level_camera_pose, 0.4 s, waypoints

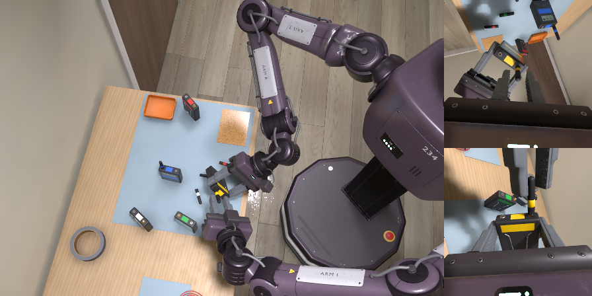R -8 1131 334, -80 52 -31, -60 -74 31, 64. L -8 1080 284, -20 52 83, -92 -38 2, 26. Camera 1302, 0 93 37, 100 0 0
R498783334420552469440426531064 L498770321480552583408462502026

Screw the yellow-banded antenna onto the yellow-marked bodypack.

R497784336420552469440426532055 L499767315
